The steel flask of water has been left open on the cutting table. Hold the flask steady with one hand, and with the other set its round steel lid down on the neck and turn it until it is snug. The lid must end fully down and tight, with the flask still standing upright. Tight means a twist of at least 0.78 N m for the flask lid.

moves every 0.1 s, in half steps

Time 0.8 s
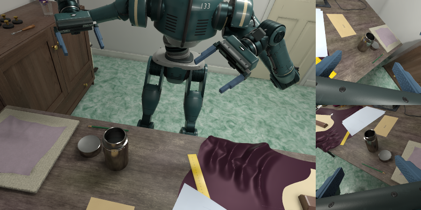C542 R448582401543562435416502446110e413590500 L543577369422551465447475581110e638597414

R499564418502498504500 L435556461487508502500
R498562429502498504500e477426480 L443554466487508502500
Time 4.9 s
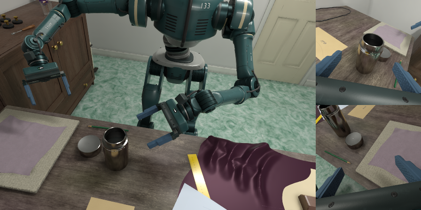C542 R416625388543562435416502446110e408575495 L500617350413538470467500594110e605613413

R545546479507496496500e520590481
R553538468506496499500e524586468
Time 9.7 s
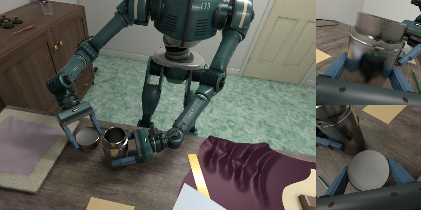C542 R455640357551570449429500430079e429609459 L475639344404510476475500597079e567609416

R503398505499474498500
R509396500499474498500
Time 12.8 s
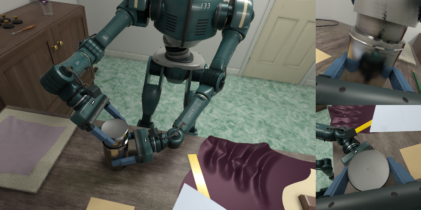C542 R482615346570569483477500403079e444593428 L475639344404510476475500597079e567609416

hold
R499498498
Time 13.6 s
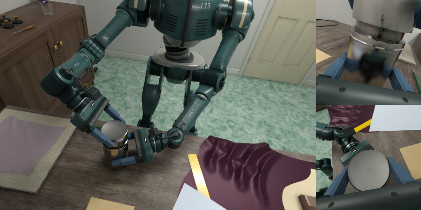C542 R482617346570569483477500403079e445593428 L475639344404510476475500597079e567609416

R500510500
R500510500
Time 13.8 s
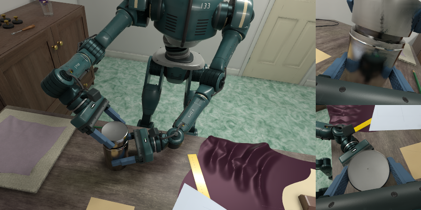C542 R482618346570569483477500403079e445594428 L475639344404510476475500597079e567609416

R500510500
R500512500
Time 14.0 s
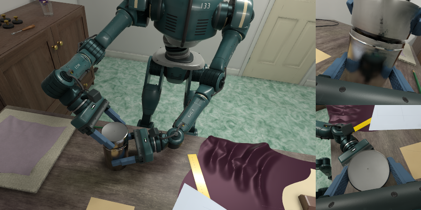C542 R482619346570569483477500403079e445594428 L475639344404510476475500597079e567609416

R500514500
R500500500
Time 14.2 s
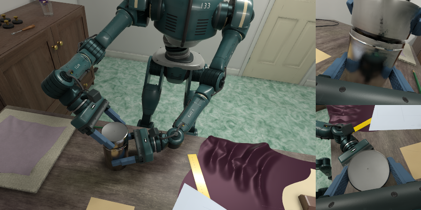C542 R482619346570569483477500403079e445594428 L475639344404510475475500597079e567608416

hold
hold
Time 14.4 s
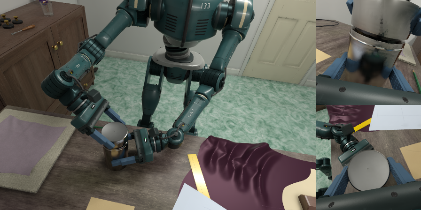C542 R482619346570569483477500403079e445594428 L475639344404510476475500597079e567609416

hold
hold
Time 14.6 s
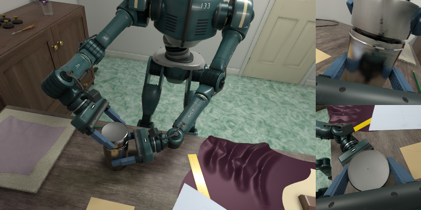C542 R482619345570569483477500403079e445594428 L475639344404510476475500597079e567609416

hold
R499500498500514500500
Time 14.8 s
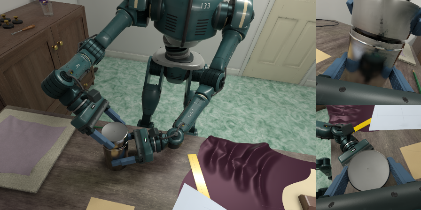C542 R482619345570569482476500403079e445594428 L475639344404510476475500597079e567609416

R498500496502530499500
R495502496503548501500
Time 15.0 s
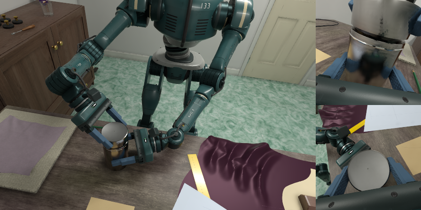C542 R482619345567569473462500407079e443597432 L475639344404510476476500597079e567608416

R495502494501564502500
R493502495500574500500
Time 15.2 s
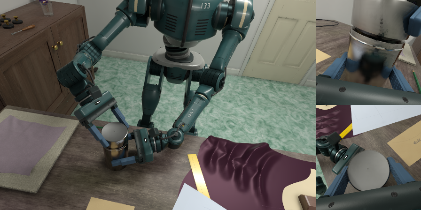C542 R481619345557569456439500421079e439601438 L475639344404510476476500597079e567608416

R492502493500576500500e486532543
R493502495503576501500e503530528
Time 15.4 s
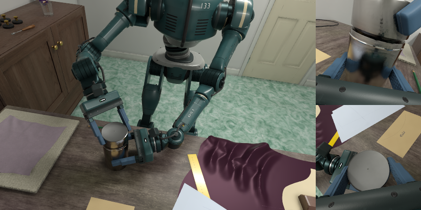C542 R481619344542569442419500441079e437605443 L475639344404510476476500597079e567609416

R491502496502576499500e514528513
R489502496500576500500e527526500
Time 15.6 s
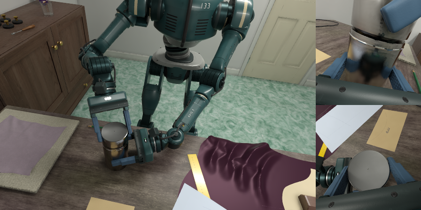C542 R480619344524569432406500467079e438608445 L475639344404510476476500597079e567609416

R490502498500576500500
R490502498502576499500e540512473
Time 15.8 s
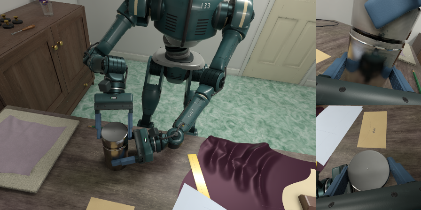C542 R480619344509569429401500488079e442611443 L475639344404510476476500597079e567608416

R491502500500572500500e530492462
R494500501500556500500e508468462
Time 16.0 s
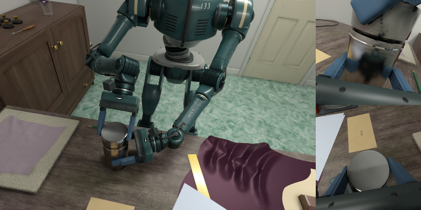C542 R479619344485569430402500520079e446610439 L475639344404510476476500597079e567609416

R496500500500538500516e491456469
R496500500500520500500
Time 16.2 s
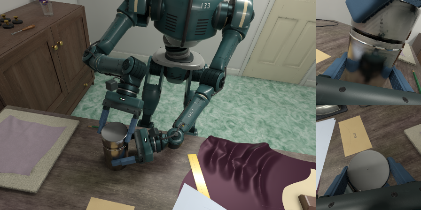C542 R478619344478569431405500530079e445605436 L475639344403510476476500597079e567608416

hold
hold
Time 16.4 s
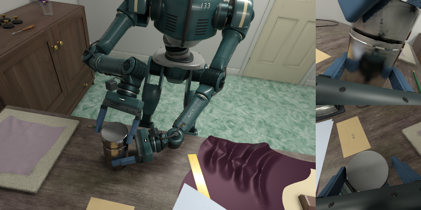C542 R478619344476570432406500533095e445604435 L475639344404510476476500597079e567608416

R502500499499496498500e491494500
R504498498499484498500e470478506
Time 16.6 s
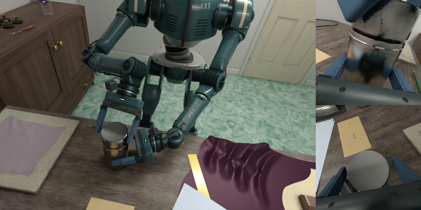C542 R478619344478570431405500530095e444604435 L475639344404510476476500597079e567609416

R504498498500466500500
R504500498500442500500
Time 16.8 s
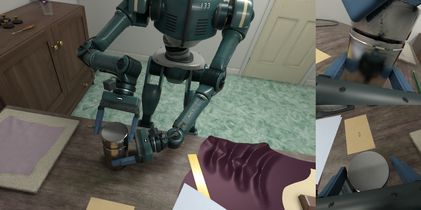C542 R479619343490570429401500514095e440601437 L475639344404510476476500597079e567608416

R507504501502422499500
R507500501500416500500
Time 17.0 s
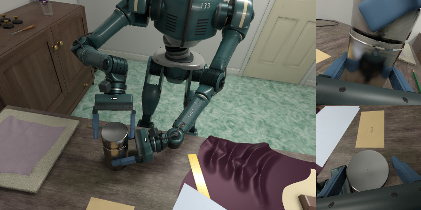C542 R479620344512570430401500483095e433599442 L475639344404510476476500597079e567609416

R507498501500416500500
R508498503500418500500e483480506
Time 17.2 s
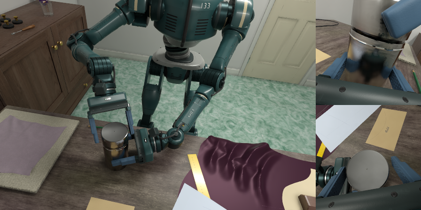C542 R480620344533570437411500454095e429595444 L475639344404510476476500597079e567609416

R506498504499422498500
R506500504499420498500
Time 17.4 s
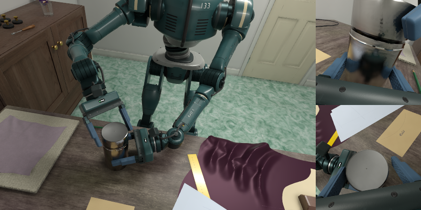C542 R480620344550570449428500430095e429594443 L475639344404510476475500597079e567609416

R507498505500416500500
R508498507499420498500
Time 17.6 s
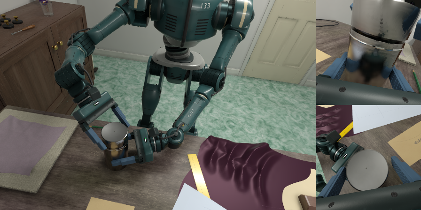C542 R481619345564570467454501411095e433592438 L475639344404510476475500597079e567609416

R506498508499438498500
R503498505498460501467
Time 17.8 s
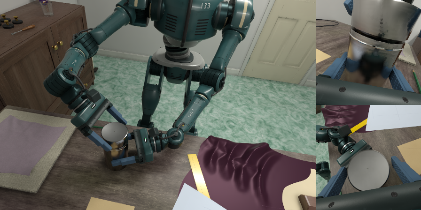C542 R482619345569569479470501405095e438589431 L475639344404510476475500597079e567609416

R501500502498482501500
hold
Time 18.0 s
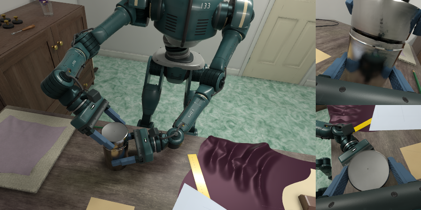C542 R482619346571569484478500403079e440588429 L475639344404510476475500597079e567609416

hold
hold
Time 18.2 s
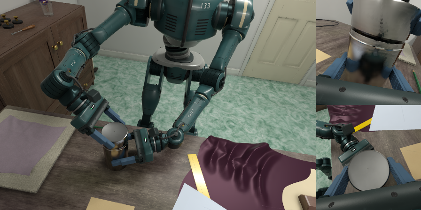C542 R482619346571569484478500403079e440588429 L475639344404510476475500597079e567609416

hold
R500502500501506502500
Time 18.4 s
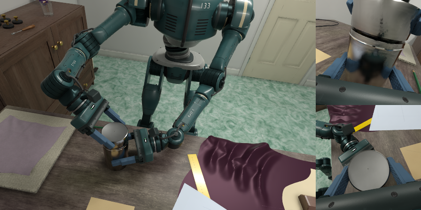C542 R482619346570569483477500403079e440588429 L475639344404510476476500597079e567608416

R499502498501518502500
R497502495501536502500
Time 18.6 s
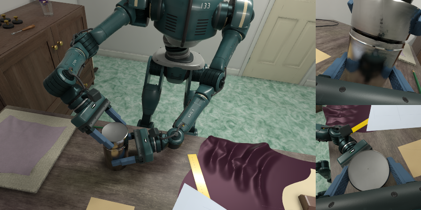C542 R482619345568569477468500405079e438589431 L475639344404510476476500597079e567608416

R495504494501556502500
R494504492501568502500
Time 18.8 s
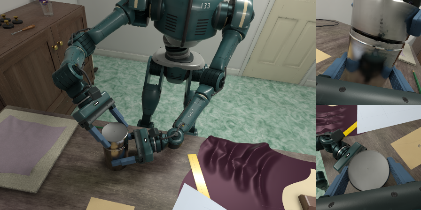C542 R481619345561569462447500415079e433591436 L475639344404510476476500597079e567608416

R492502493500574500500e466516549
R492502493500576500500
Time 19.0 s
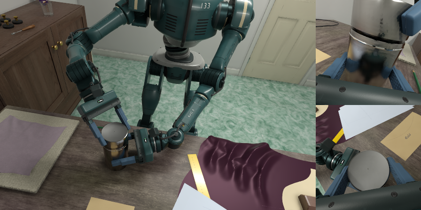C542 R481619344548569447426500433079e429593442 L475639344404510476476500597079e567608416

R492504493501578502500
R491504496501578502500
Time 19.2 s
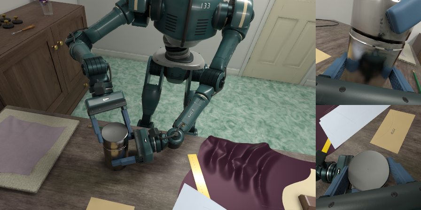C542 R481619344531570435410500457079e428594444 L475639344404510476475500597079e567608416

R489504496500578500500
R489504496500576500500
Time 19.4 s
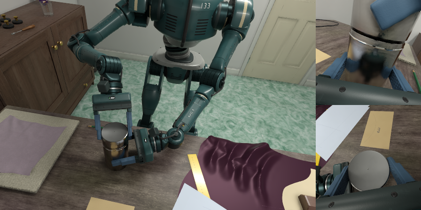C542 R480619344511569429401500485079e430596443 L475639344404510476475500597079e567609416

R490502498500574500500
R490502498500568500500
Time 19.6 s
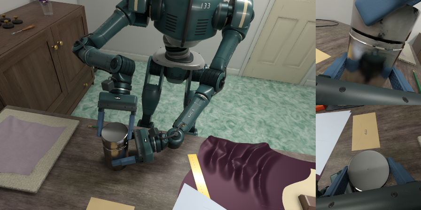C542 R479619344491569429401500512079e435598439 L475639344404510476476500597079e567609416

R493502499500552500500e540504464
R496502500500534500517e520490474
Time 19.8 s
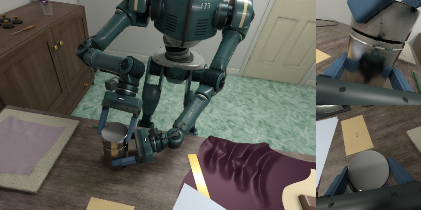C542 R479619344481569431403500526079e440599435 L475639344404510476476500597079e567609416

R496502500500516500500
hold
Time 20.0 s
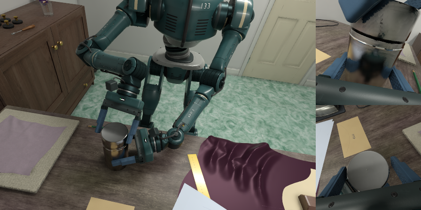C542 R478619344476569432406500533093e441598434 L475639344404510476476500597079e567609416

hold
R502500499500494500500
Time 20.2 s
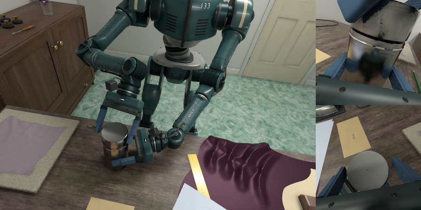C542 R478619344476569432406500533096e441598434 L475639344404510476476500597079e567609416

R504500498500478500500
R504500498500458500500
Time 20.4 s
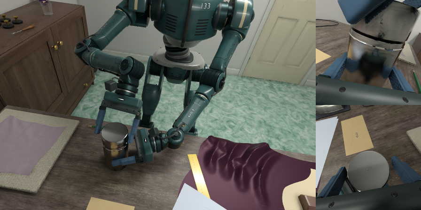C542 R479619343484569430402500522096e439598435 L475639344404510476476500597079e567609416

R504500498502434499500
R506500499502420499500
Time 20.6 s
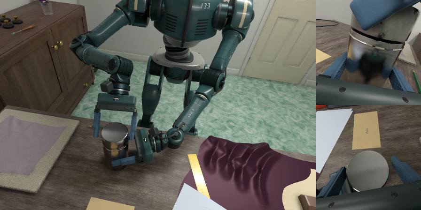C542 R479620343504570429400500494096e433596439 L475639344404510476475500597079e567609416

R507498501500420500500
R508500503500424500500
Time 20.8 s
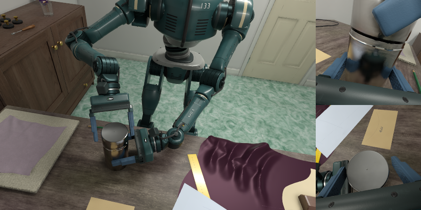C542 R480620344520570432404500472096e428593443 L475639344404510476475500597079e567609416

R508500503499426498500
R505498502499428498500
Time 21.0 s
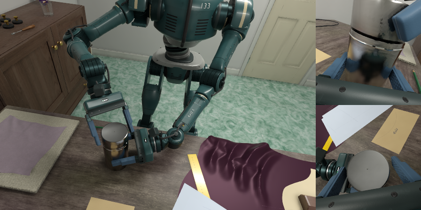C542 R481620344542570442419500441096e427591444 L475639344404510476475500597079e567609416

R504498503500426500500
R507498505500420500500
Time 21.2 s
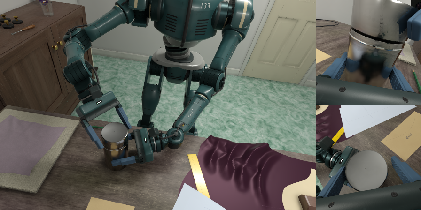C542 R481620344553570453433500426096e428590441 L475639344404510475475500597079e567609417

R509500509499422498500
R506498508499438498500
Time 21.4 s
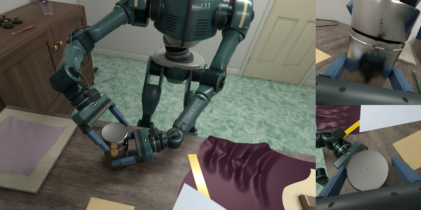C542 R481620345565570470458501409096e433588435 L475639344404510476475500597079e567609417

R503498505497456499467
R501500502498478501500
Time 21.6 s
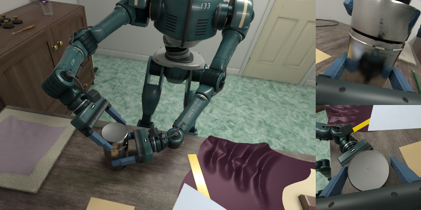C542 R482619346571569483477500403087e438587430 L475639344404510476475500597079e567609417

hold
R500500500
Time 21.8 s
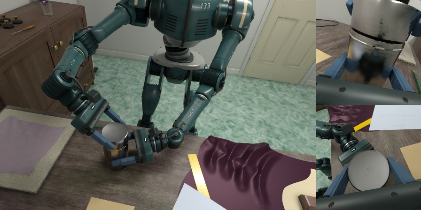C542 R482619346570569484477500403079e438586429 L475639344404510476475500597079e567609416

R500500500500500500500
hold
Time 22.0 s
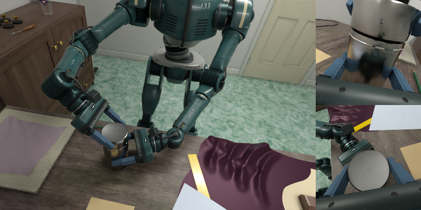C542 R482619346571569484477500403079e438586429 L475639344404510476475500597079e567609416

R500500500500504500500
R499502498500516500500
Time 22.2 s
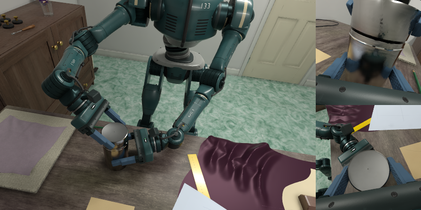C542 R482619346570569482475500403079e438586430 L475639344404510476476500597079e567609416

R497502495501530502500
R495502494501550502500
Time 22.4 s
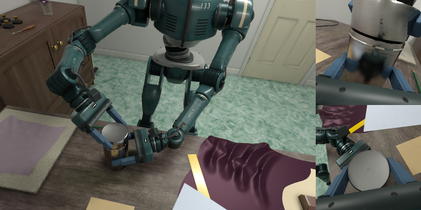C542 R482619345568569476466500406079e435588433 L475639344404510476476500597079e567609416

R494502492501568502500
R492502493501574502500
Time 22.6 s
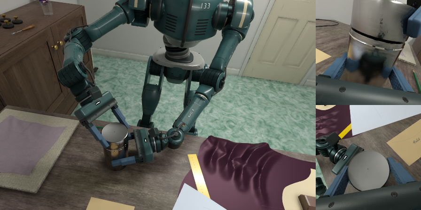C542 R481619345557570456438501421079e430589439 L475639344404510476475500597079e567609416

R492502493500576500500e477514539
R491504496500576500500e496526522
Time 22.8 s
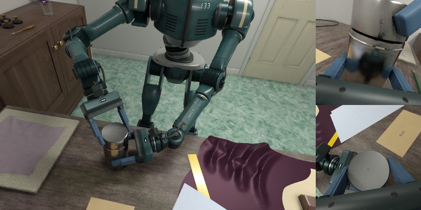C542 R481619344546570445423500437079e427590443 L475639344404510476475500597079e567608416

R491502496500574500500e507524505
R491502496500574500500e517516489
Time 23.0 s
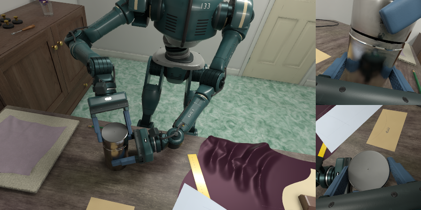C542 R480619344529570434408500460079e427593444 L475639344404510476475500597079e567609416

R491502496500576500500e528514475
R490502498500576500500
